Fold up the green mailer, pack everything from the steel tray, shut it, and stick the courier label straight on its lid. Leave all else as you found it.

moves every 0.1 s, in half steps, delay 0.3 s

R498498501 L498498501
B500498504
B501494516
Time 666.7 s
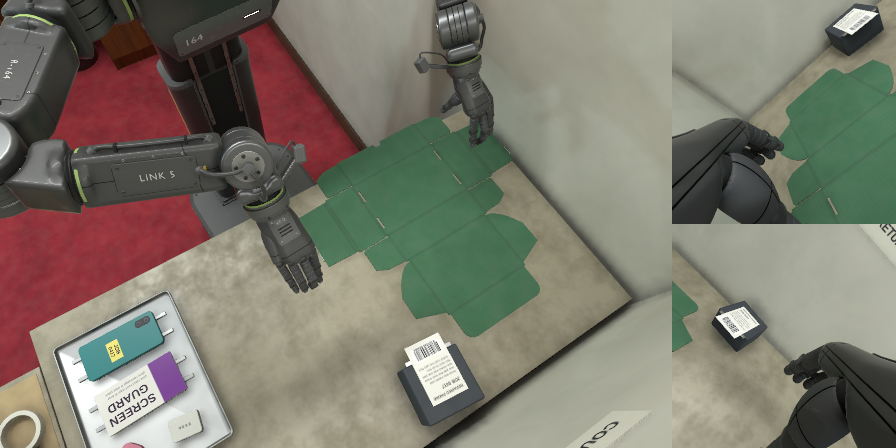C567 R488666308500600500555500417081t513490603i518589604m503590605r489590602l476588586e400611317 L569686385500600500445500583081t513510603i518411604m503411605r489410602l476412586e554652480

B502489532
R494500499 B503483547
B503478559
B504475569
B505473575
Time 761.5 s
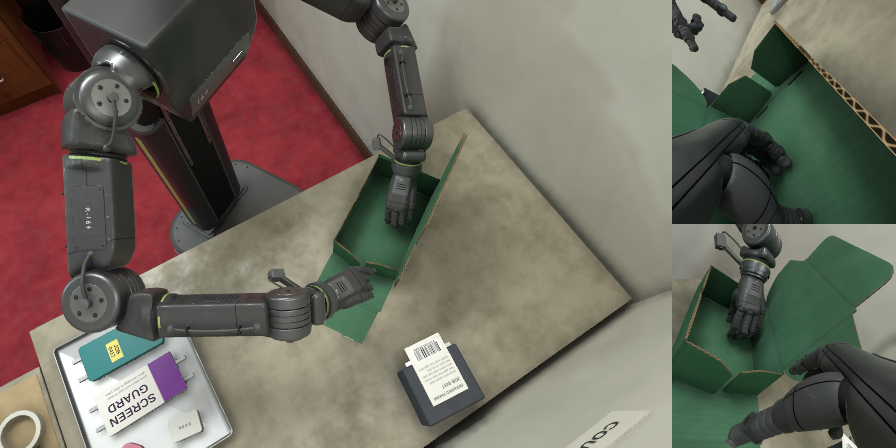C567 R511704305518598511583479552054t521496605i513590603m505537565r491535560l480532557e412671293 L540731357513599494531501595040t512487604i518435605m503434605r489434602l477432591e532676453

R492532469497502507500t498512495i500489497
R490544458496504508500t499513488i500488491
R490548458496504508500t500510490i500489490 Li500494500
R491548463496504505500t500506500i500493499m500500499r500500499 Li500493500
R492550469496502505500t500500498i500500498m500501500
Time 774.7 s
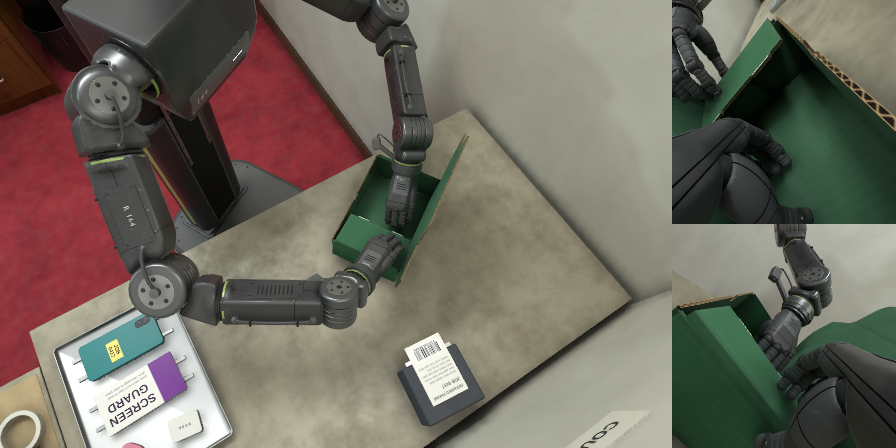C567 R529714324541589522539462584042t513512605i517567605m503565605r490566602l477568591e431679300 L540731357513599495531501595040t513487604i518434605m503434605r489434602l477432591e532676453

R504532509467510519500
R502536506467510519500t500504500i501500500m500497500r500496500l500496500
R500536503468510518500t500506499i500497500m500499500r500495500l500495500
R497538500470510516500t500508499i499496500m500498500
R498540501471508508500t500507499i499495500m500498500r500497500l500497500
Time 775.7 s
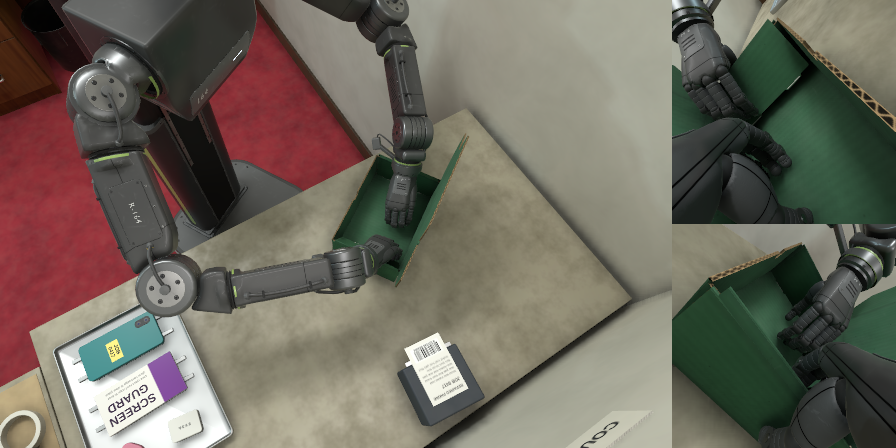C567 R528728324527595485552499586031t512518604i517563605m503562605r490560602l477562591e434676299 L540731357513599494531502595040t513487604i517434606m503434605r489434602l477432591e532676453

R495508489508496494500t502511498i500496500r500498500 Lt498500500i502494500
R495504489511494495500t502513497i500493499m500495499l500497500
R495500489514494492500i500492498m500494498r500497499
R497496492514494492500t502512497i500491498m500493498r500496499
R497492492516494491500t502512497i500490498m501492498r500495499l500498500e489502498
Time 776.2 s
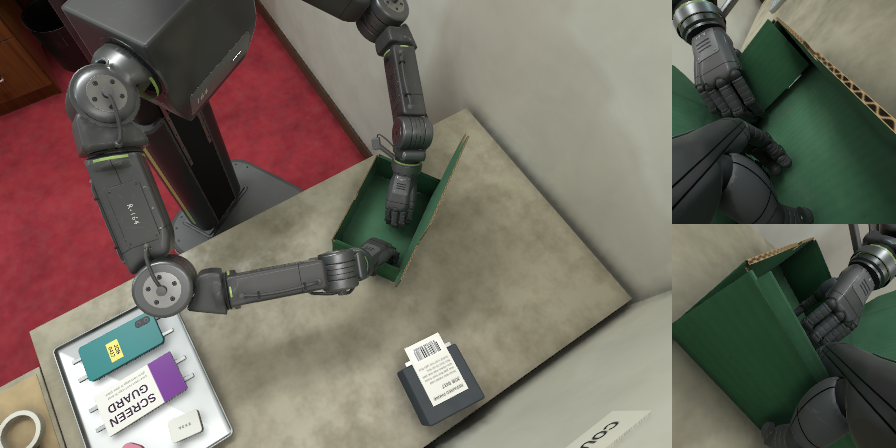C567 R528729323532594487550495586024t512523603i517561605m503560605r490559602l477559591e432678299 L540731357513599495530501595040t513487605i518434605m503434605r489434602l477432591e532676453

R498488494514496492500t502513497i500489498 Li502495501
R498488494t502515496m500492498
R499490496505500497500t502516495i500488497m500491498r500495499l500498500 Li501496501
Rt502518493i500488496m500491497
R499492498t501520493i500487496m500490497r501495498l500498500
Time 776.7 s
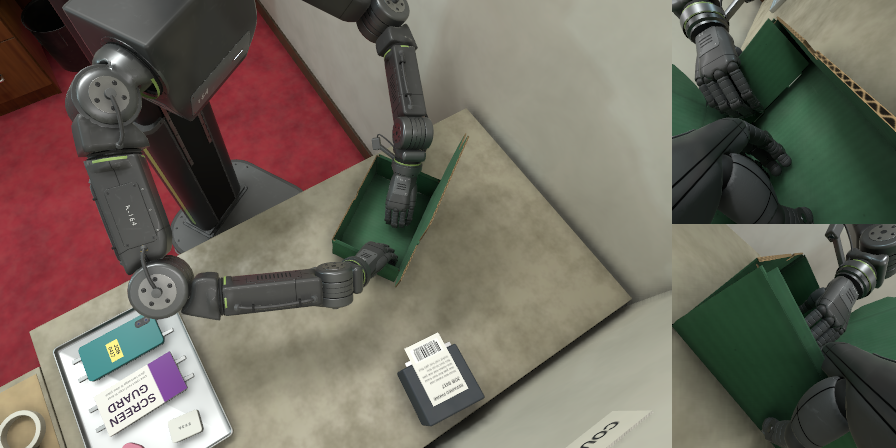C567 R527728323537593497546485587020t513525604i517558605m504558605r489557602l477556591e430679299 L540731357513599495530501595040t513487604i518434605m503434605r489434602l477432591e532676453

Rt502521492r501495498l500498500
Rt502522492i499487497
Rt502524490i499487496m501491496r500496499l501498500
Rt502525489i499487496m501490496
Rt502527488i499486495
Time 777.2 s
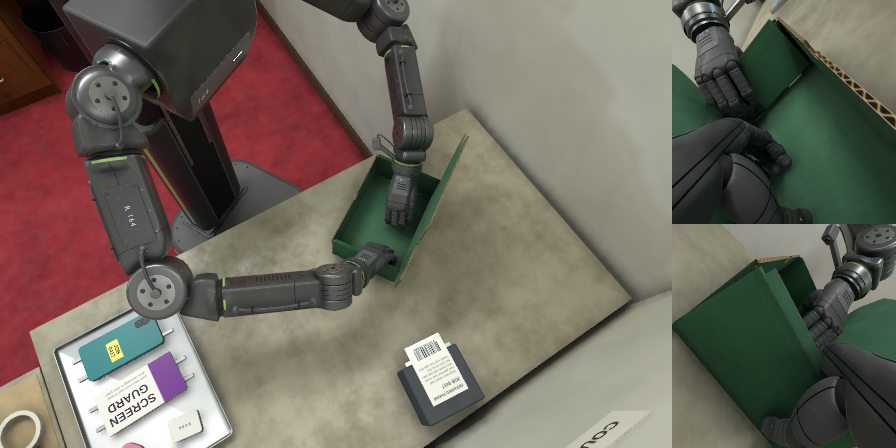C567 R527728323537593497546484587017t513526604i518555605m503555605r490555601l476554592e430679299 L540731357513599494531501595040t512487604i518434605m503434605r489434602l477432591e532676453

hold
R499492498t502528487i499485495m500489496r500496499 Lt500500501
Rt502529487i500484495l500498500
Rt502530486m500489496r500496499
hold
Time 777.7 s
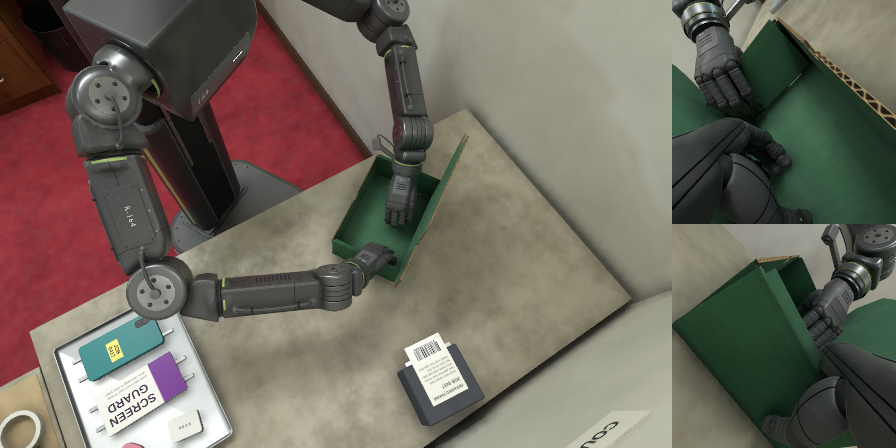C567 R527728323537593498546484587014t514527604i517554605m504554605r490554602l477554592e430679299 L540731357513599494531501595040t512487605i518434605m503434605r489434602l477432591e532676453

Ri498485494m500489495r501495499l500497499 Li500495501
Lt500500499
hold
R500498500 Lt501500499
R500500500
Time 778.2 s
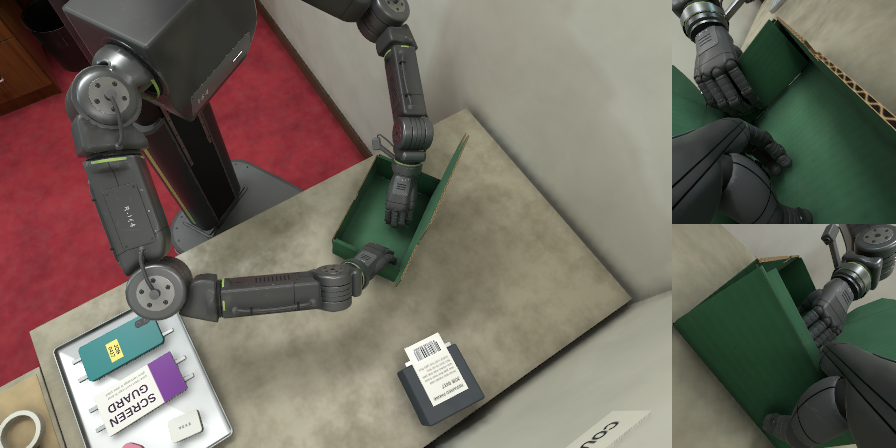C567 R527728322537593498546484587011t513528604i518552605m503553605r490553602l477553592e430678299 L540731357513599495531501595040t512487605i518435605m503434605r489434602l477432591e532676453

R498504501
R498508501
R498514501 Lt502500500i501495501
R501518502
R501522502
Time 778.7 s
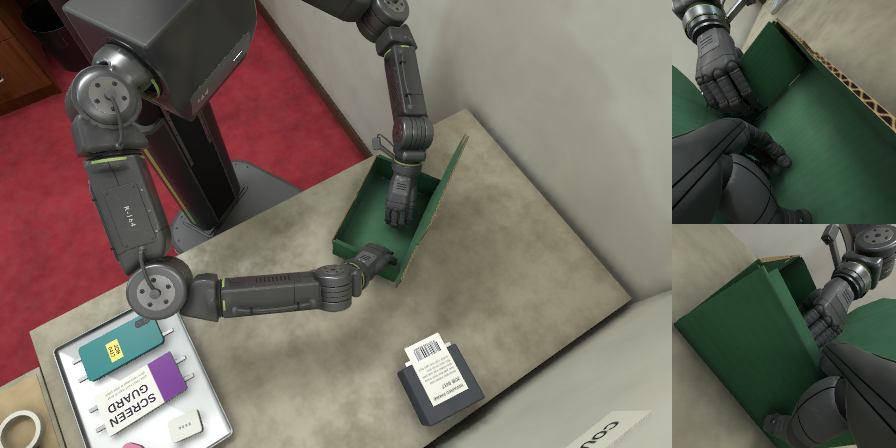C567 R527729322538593497546484587010t513529604i517551604m503551605r490552602l477553591e430679299 L540731357513599494531502595040t512487604i517434605m503434605r489434602l477432591e532676453

R501524502i500490496m501493497r500496499l500498500
Lt501500501i502495500
Rt505529485i500489495m501495498r500498500l501499500
Rl501498500
hold
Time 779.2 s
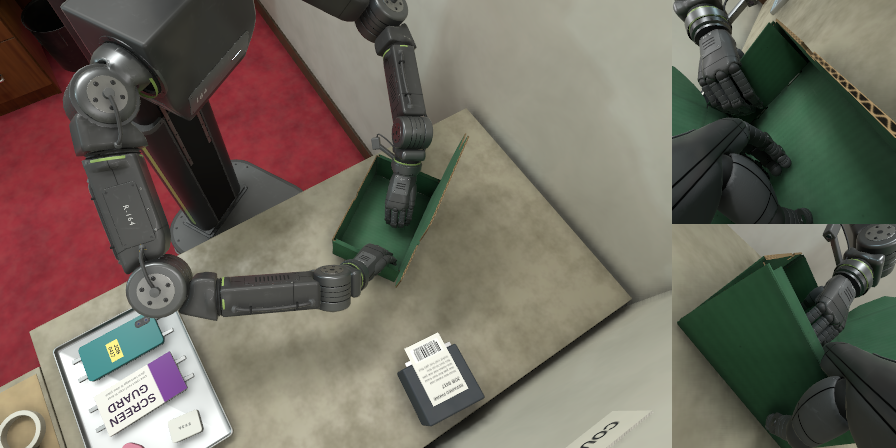C567 R527729322537593497547484587006t512530603i517547603m503549603r490550601l476552592e430679300 L540731357513599494531502595040t513487604i517434606m503434605r489434602l477432591e532676453

Rr500497499
Li503497501
R501522504t504525488i500492497r500498499
R501528504t503521491i500495498m500498499r500499500
R501532504t503518493i500496499
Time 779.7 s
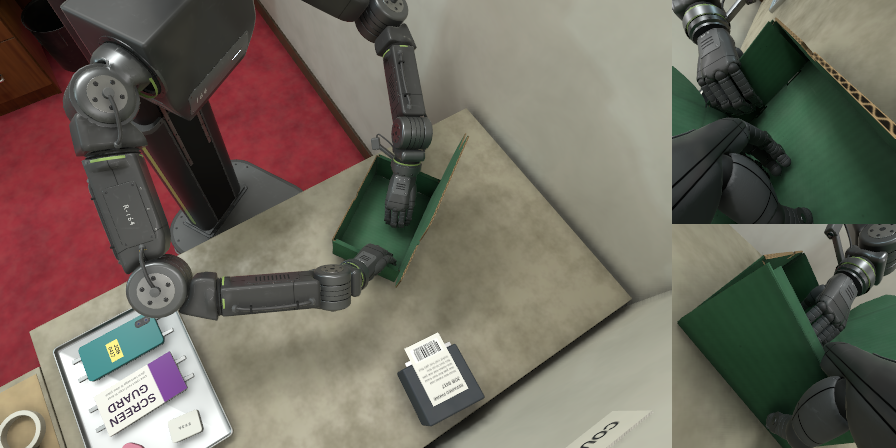C567 R527729322537593496547485587004t512531603i517547603m504548603r490550601l477551592e430679300 L540731357514599495530501595040t513487605i517433605m503434605r489434602l477432591e532676453

R501534504t503516494i500498499m500499500
Rt503515495 Li502497500
R501534502t503514495i500499499m500500501
R501532502503496498500t503514496m500501500 Lt501501500i502498500
Rt503513496i500501500
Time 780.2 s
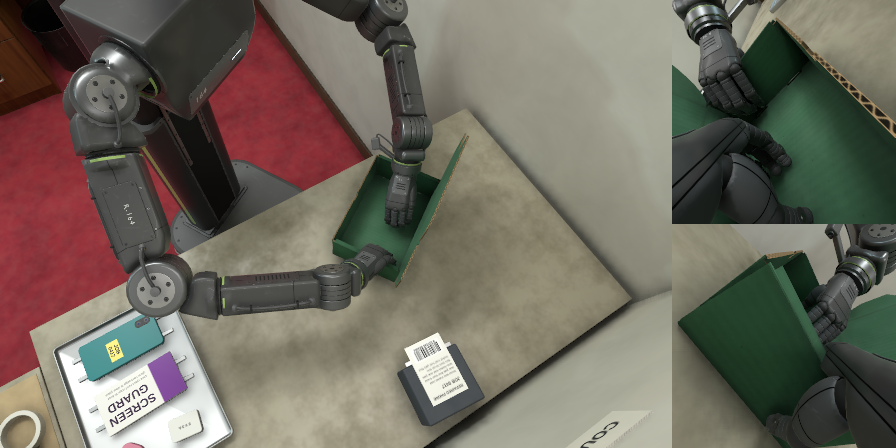C567 R527730322537593496548485587006t511529603i518546603m504548603r490549601l477551592e430679300 L540731357514599495530501595040t513486605i518433606m503434605r489434602l477432591e532676453

Li502500501
Rt503513496 Li501500501
R500528500 Li501501501
hold
hold
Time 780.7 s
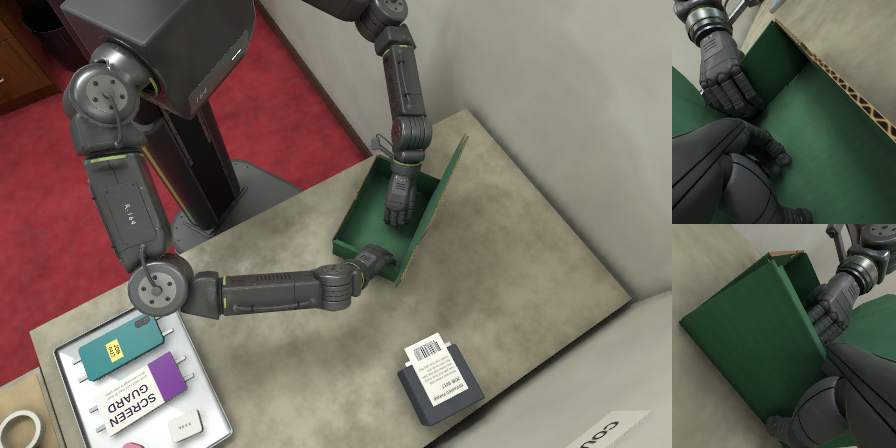C567 R527730322537593496547485587007t511528604i518547603m504549604r490549601l477550592e431680300 L540731357514599494531501595041t512487605i518432605m503434605r489434602l477432591e532676453

R500524500t504518494i500498500m500499500 L502484503i501501500
R500516500t504519493i499497499r500499500 L504432502t502500500i501502500
R500508500 L504380502503498500500t501500500
R500500503 L502346506500494500500t500501500i499500500m500499500r500499500
R501496504m500499499 L498356538500478503500t499506500i499494500m500494500r500493500l500494500
Rt503518494i500495499m500497499r500498499 L490384579499454506500t499510500i499490500m500490500r500490500l500493500
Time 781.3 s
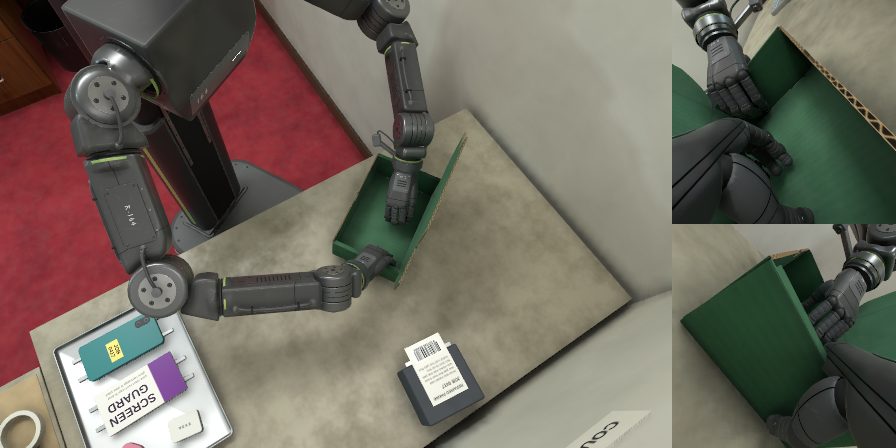C567 R527730322537593497547484587006t511530603i517547603m504549604r490549602l477550592e430679300 L540723357513599495531500595040t514487605i519434606m503434605r489434602l477432591e533672454

Ri500494498r500497499 L486418618500432510500
Ri500493498m500495499 L479444640498418511500e483468635
Rt503517493i500492497 L481458649498412514500
L481464649498410514500
Rt503514494i500494498m500496498 L481466649498410514500
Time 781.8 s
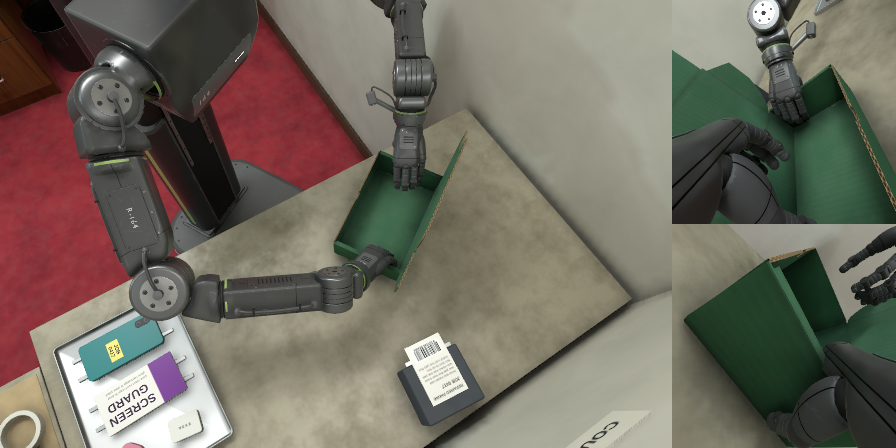C567 R528730322537593498546484587005t511531604i517548604m503549604r490550602l477551592e430679300 L539700373510599499497502600059t513496605i518425606m503425605r489424602l477425591e535663472

Rt502511496i500495499m500497499r500498499 L481468649498410514500
L484474619500428510500
L489484574499456506500
hold
L497500507501494502500
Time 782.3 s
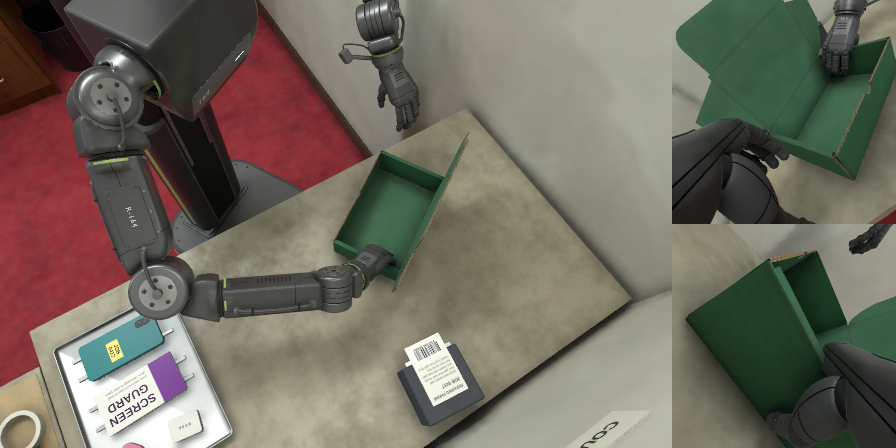C567 R527730322538593498546484587005t512530604i518548604m503549605r489549602l477550592e430680300 L535693404501600499438501579060t513497605i518424606m503424605r489424602l477425591e525655498

hold
hold
hold
hold
R497498502 L497500502
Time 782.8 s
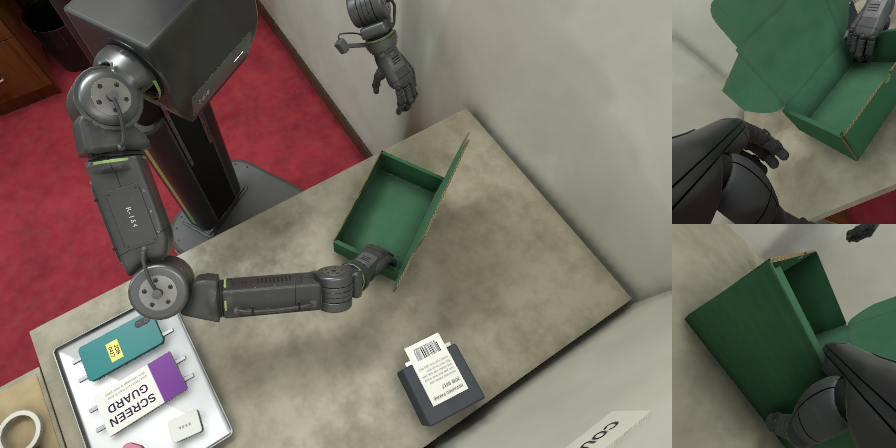C567 R527730322537593498546484587005t512530604i518548604m503549605r489549602l477550592e430680300 L535692407500600500432500573060t513497605i518424606m503424605r489424602l477425591e524654500

L498500504
hold
hold
Rt501513495m501497498r500499500
hold
hold
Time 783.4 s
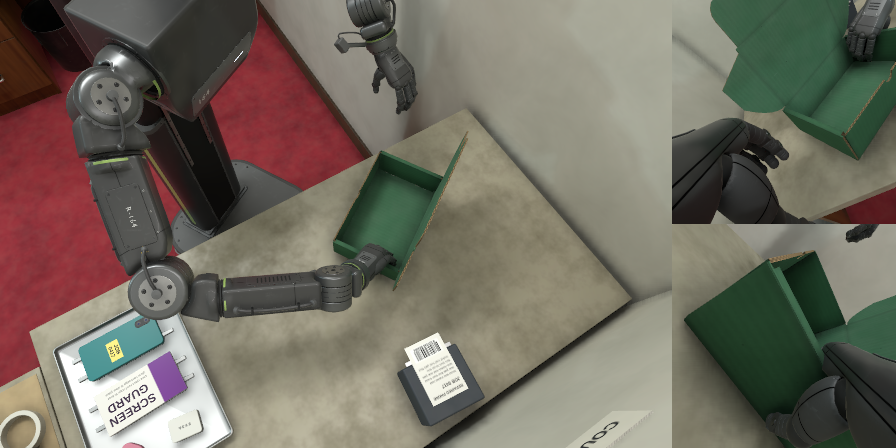C567 R527730323537593498546484587005t512530604i518548604m504549605r489549602l477550592e430680300 L535692408500600500432500573060t513497605i518424606m503424605r489424602l477425591e523654501

B499499498
B494494489
B486484473
B476473455
Ri499494497 B467465441
B462461432
R493498500t500512496 L493498500 B461461431
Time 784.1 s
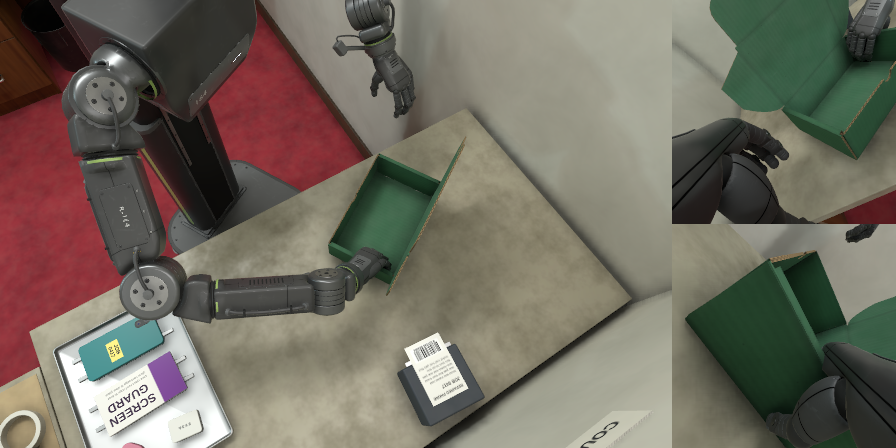C567 R519730317537593495550484585005t512530604i518548605m504549604r489549602l477550592e414680297 L530693402499600499436500577060t513497605i518424606m503424605r489424602l477425591e522654491

Ri500495498 B464463435
B470469446
B479478461
B490489479
hold
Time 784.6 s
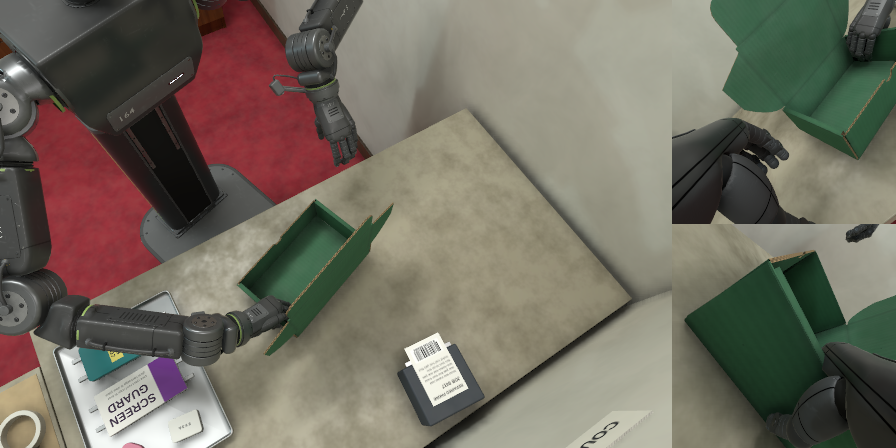C567 R465730291536593488568483571005t511530604i517548604m504549604r489549602l477550592e362680296 L495692371500600500455500589060t513497605i518424606m503424605r489424602l477425591e510654461

hold
hold
Rt501513495
hold
hold
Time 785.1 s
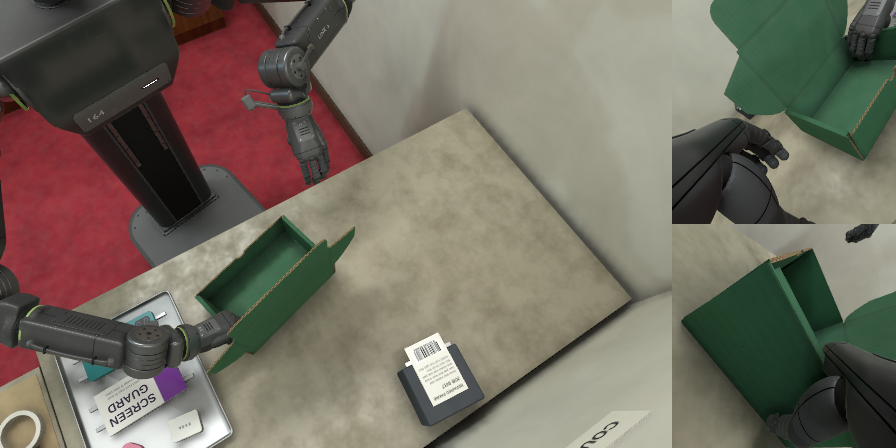C567 R454730287534593486572484568005t511530604i517547604m504549604r489550602l477551592e354680297 L489692365500600500460500591060t513497605i518424606m503424605r489424602l477425591e508654457

Rr501498499
hold
hold
hold
R501500494t501511496m500498499r500499500
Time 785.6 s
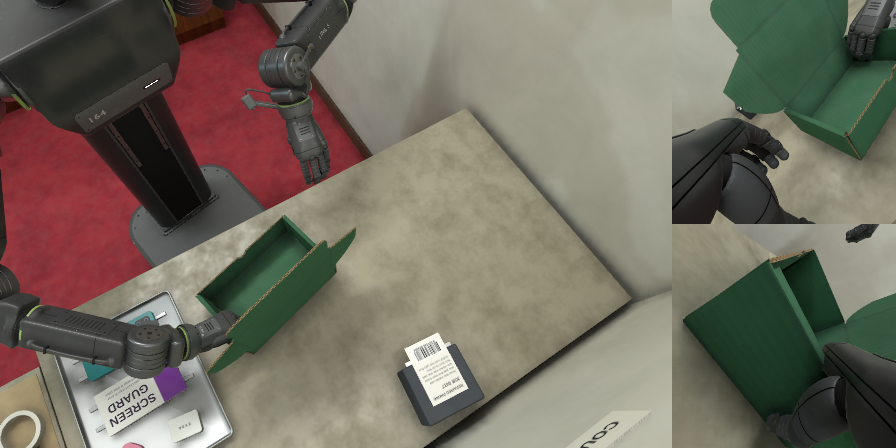C567 R453730287535593486572484568005t511530604i517548604m504549604r490549602l477551592e354680297 L488692365500600500460500592060t513497605i518424606m503424605r489424602l477425591e508654457

R502498489t501505498i500498499m500499499
R504488488499500498500t500499500i500501500m500501500r500501500l500501500
R503470493
R499442498t500499500i500502500m500502500r500502500l500502500
R498414501t500500499i500503500m500503500r500503500l500502500
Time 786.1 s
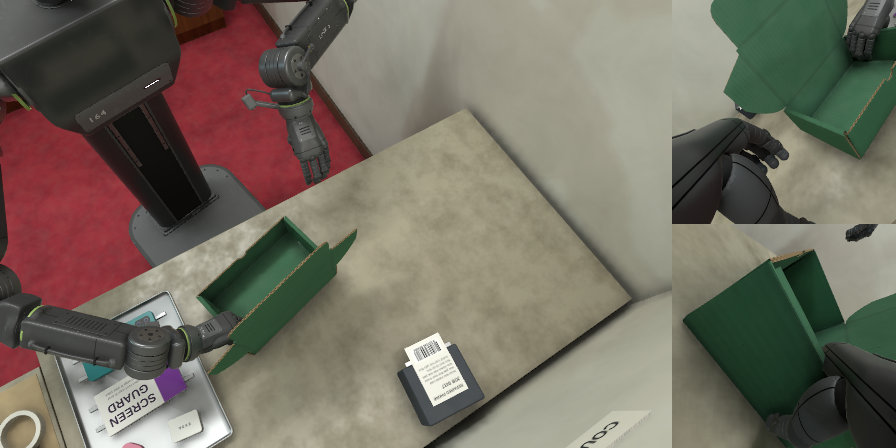C567 R454730286535593486572484568006t511529604i517548604m504549604r490549602l477551592e355680297 L488692365500600500460500592060t513497605i518424606m503424605r489424602l477425591e508654457

R495388503503506500500t500498499i500505500m500504500r500504500l500503500
R490374503505514504500t501491500i500511501m500510501r500508500l499511500
R468398500513536508500t502485500i500514501m500513501r500509500l500516499
R447434494519556513500t502489501r500509500l500512500e437450488
R429468489526572516500m499506500r500508500l500505500
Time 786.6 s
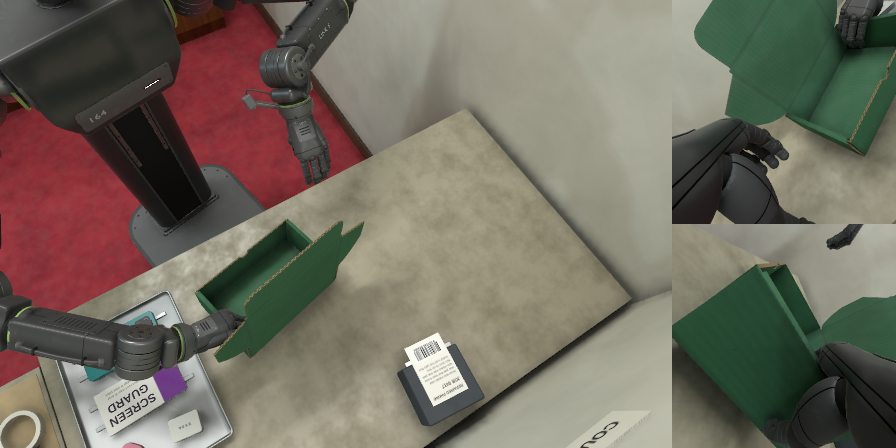C567 R454715285535593485573483566015t511525604i517552604m504553604r490554602l477555592e352673294 L488692365500600500460500592060t513497605i518424606m503424605r489424602l477425591e508654457

R422482487529578516500t500499500
R420490488529580516500
R419494489527582517500i500501501m500501500
R414498490525582514500
R408504492521584512500
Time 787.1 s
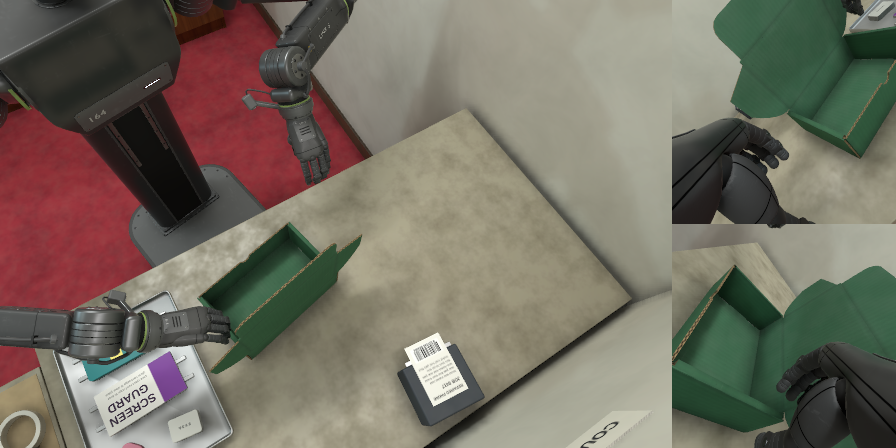C567 R441703284519597488595485527039t513513604i517565605m503565605r490566602l477568592e337664293 L488692365500600500460500592060t513497605i518424606m503424605r489424602l477425591e508654457

R401514495517584510500
R394522499513584508500
R386528502509586506500
R383532505506586505500
R381534506503586505500
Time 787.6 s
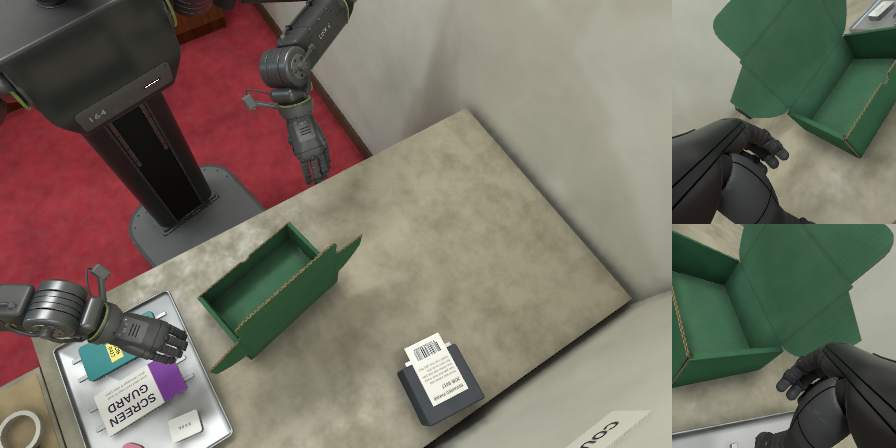C567 R422704282505600497594494466040t513513604i517566606m503566605r490566602l477568592e322658297 L488692365500600500460500592060t513497605i518424606m503424605r489424602l477425591e508654457

R389534506503582505500
R419524504502560503500
hold
hold
hold
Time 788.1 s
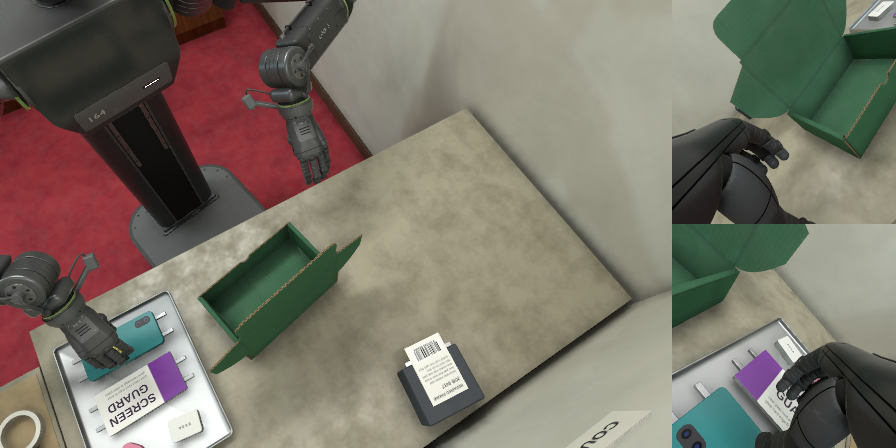C567 R398711283501600499557499418040t513513604i517566606m503566605r490566602l477568592e309651304 L488692365500600500460500592060t513497605i518424606m503424605r489424602l477425591e508654457

hold
hold
Rt500499500i501502499
Rt500488501i501514498m500508500r499503500
Rt498472497i500529494m500521498r499515499l499508498
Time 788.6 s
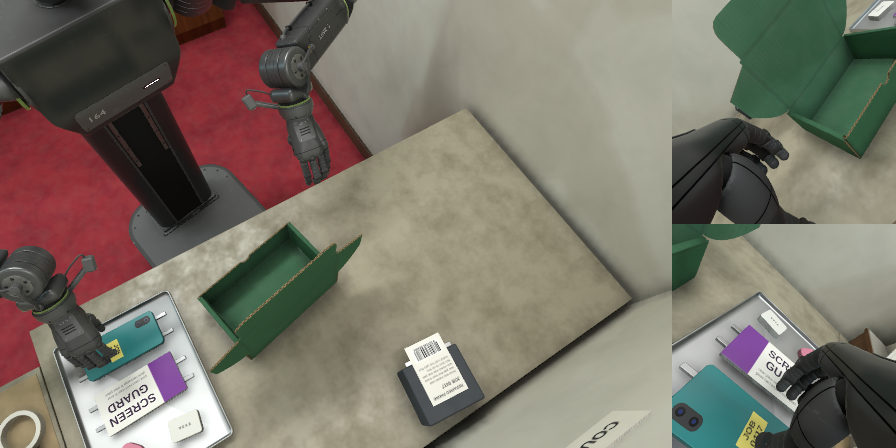C567 R395712283500600500550500413040t513513604i517566606m503566605r490566602l477568592e309651304 L488692365500600500460500592060t513497605i518424606m503424605r489424602l477425591e508654457

Rt499465491i500536488m500535491r500528495l499520493
Rt500469486i500530486m500533489r500535489l497530485
Rt500481487i500518489r501526490l498529480
Rt501490491m500512492r500515493l499517486
Rm500506495r500509494l500508491
hold
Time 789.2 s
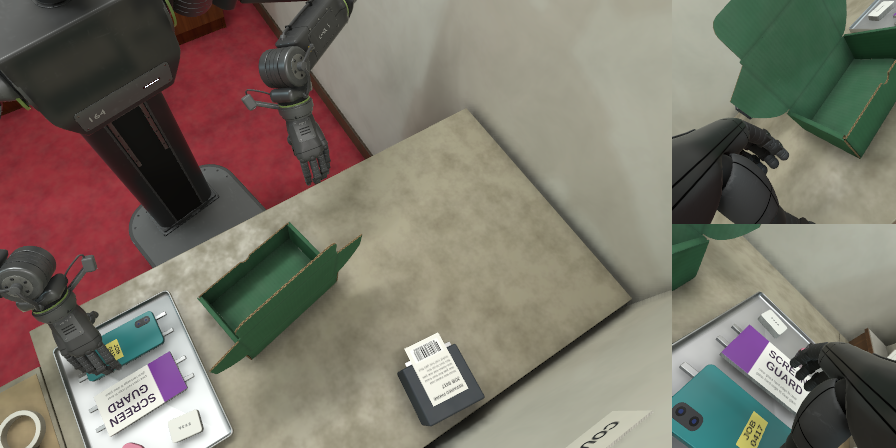C567 R395712283500600500550500413081t512475595i518605593m503602597r489598596l475593582e309651304 L488692365500600500460500592060t513497605i518424606m503424605r489424602l477425591e508654457

R500510503t500506505i500495505m500493506r500493505l502494506
R502528506t500511509i500489509m500489509r500488509l502490510
R503546508t500511508i500488509m500489509r500488509l502490510
R503552508t500508505i500486509m500488508r500488507l501491508
R502550506t500504503i500488507m500489506r500494503l500494505
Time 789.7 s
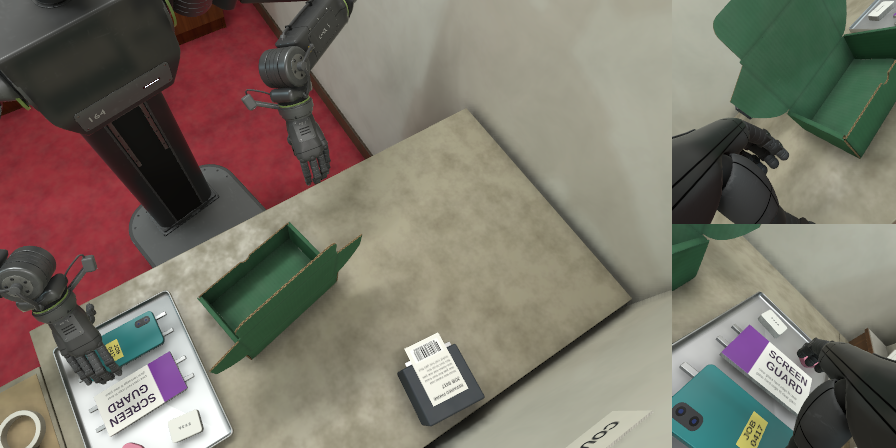C567 R395713283500600500550500413081t512472592i518608592m503607594r490606592l475602574e309652304 L488692365500600500460500592060t513497605i518424606m503424605r489424602l477425591e508654457

R499544506t500503502i500493504m500494503r500495503
R500538503t500504502i500495502m500496502r500496502l500496503
R500532503t500506503r500497502
R498530501t500501500i500498500m500499500
R500528503t500506502i500498501m500497501
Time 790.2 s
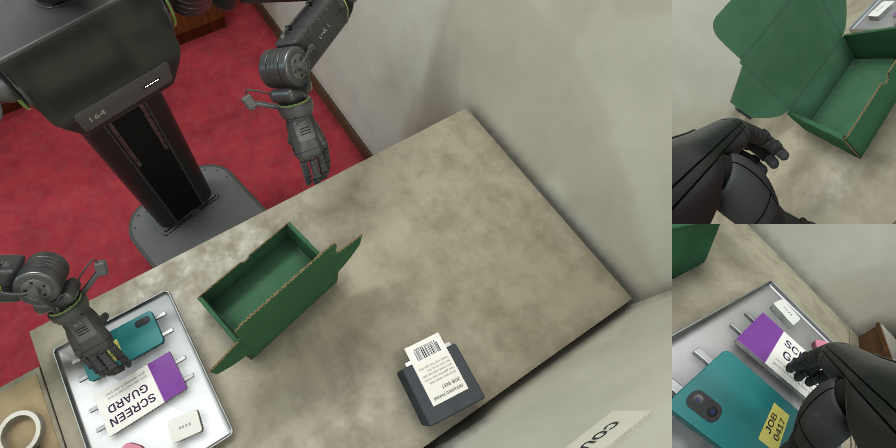C567 R396723284500600500550500413081t512483600i518591604m503591604r490593601l476591584e311657304 L488692365500600500460500592060t513497605i518424606m503424605r489424602l477425591e508654457

R500522503t500503502i500504499m500499500
Rt500505502i500501500m500499500r500498500l500498501
R498504501t500510502i500498500m500498500r499500500l499500500
Rt500501500i500502499m500501500r500501500l500501500
Rt500505501i500497500m500495500r500496500l500499501
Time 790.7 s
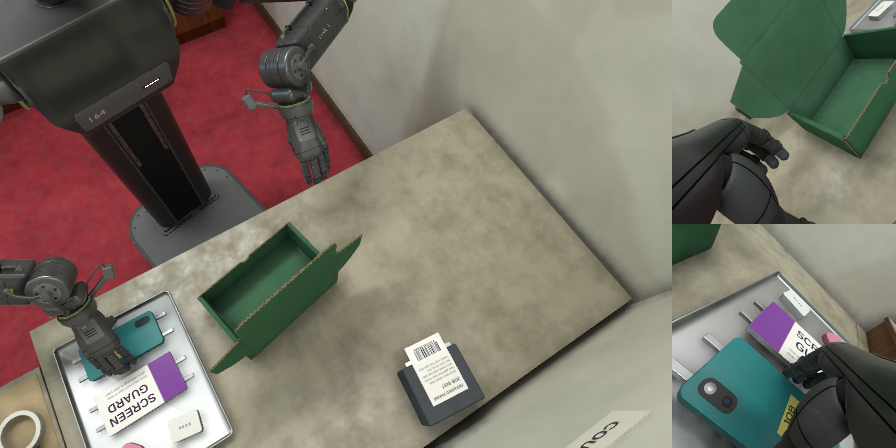C567 R396729284500600500550500413081t512489603i517587605m503589605r490590602l477588586e312660304 L488692365500600500460500592060t513497605i518424606m503424605r489424602l477425591e508654457

Rt501498500i500501500
Ri500499500l500496502
Rm500495500r500496500
Rm500495500r500496500l500498501
Rt500502501i500498501m500499500r500494500
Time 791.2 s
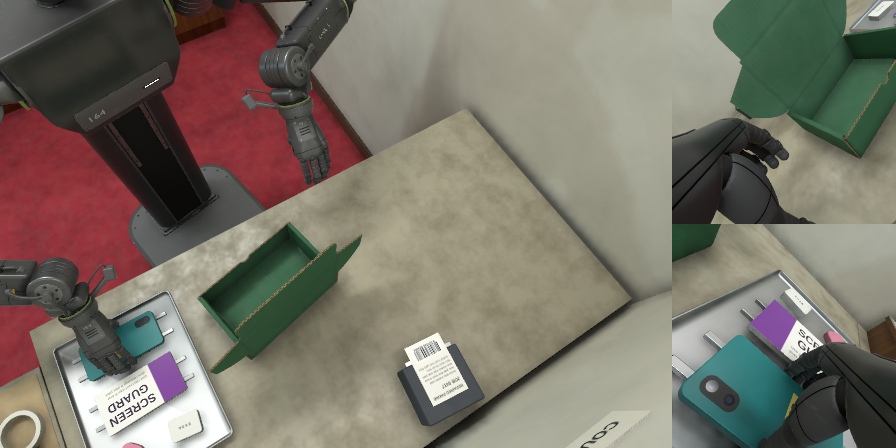C567 R396730284500600500550500413079t513493604i517586605m503584605r490585602l477586587e312660304 L488692365500600500460500592060t513497605i518424606m503424605r489424602l477425591e508654457

Rt500509502i500494501m500499500l500496502
Rt500517503i500491502m500498500
Rt500519503i500491502m500496501
Rt500519502i500491501m500494500r500497500l500498501
Rt499517502i500489501l500498501
